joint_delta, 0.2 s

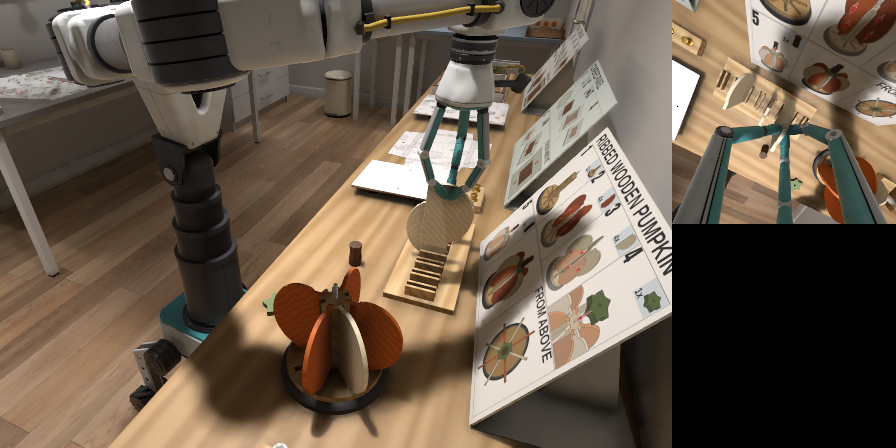R joints 106 24 -92 71 -82 95 -49, 626 -48 977, 0 0 -100, 11 -99 0, 0, tips 0 -9 198, 4 3 199, -3 3 198. Torso joints 280. Camera 757 -675 1303, -40 75 -53, 88 48 1

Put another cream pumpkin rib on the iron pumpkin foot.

R553484522458528562483552t500529486i463478477m537477477
